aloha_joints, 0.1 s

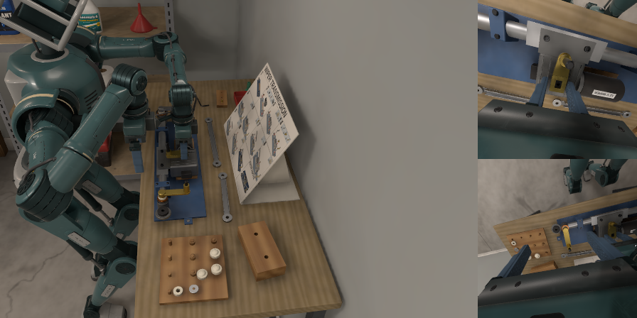R joints 126 79 -87 126 -60 115 -125, 283 -321 261, 0 0 -100, 0 100 0, 110. L joints 95 -6 -93 81 96 -87 87, 392 -118 91, -1 0 -100, -2 100 0, 36. Torso joints 370. Base. Camera 395 -1144 928, 13 75 -65, 99 -14 4
[1.662, -0.097, -1.625, 1.418, 1.678, -1.527, 1.527, 0.33, 2.199, 1.374, -1.526, 2.206, -1.045, 2.012, -2.182, 1.00, 0.370, 0.000, 0.000, 0.000]

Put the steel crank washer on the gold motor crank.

[1.713, -0.063, -1.596, 1.452, 1.723, -1.557, 1.530, 0.33, 2.150, 1.442, -1.553, 2.178, -1.144, 2.005, -2.222, 0.64, 0.370, 0.000, 0.000, 0.000]
